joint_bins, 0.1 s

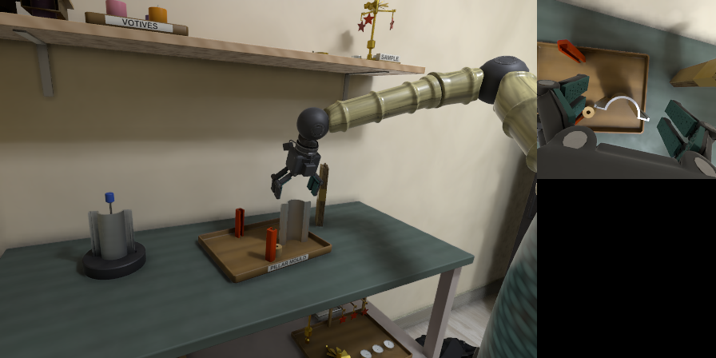R joints 141 52 38 115 93 67 79, 721 -348 169, 30 -15 -94, -45 -89 0, 112. Torso joints 632. Base. Camera 205 369 453, 63 -73 -27, -75 -67 5

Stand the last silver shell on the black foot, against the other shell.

128 128 128 128 128 128 128 255 128 128 128 128
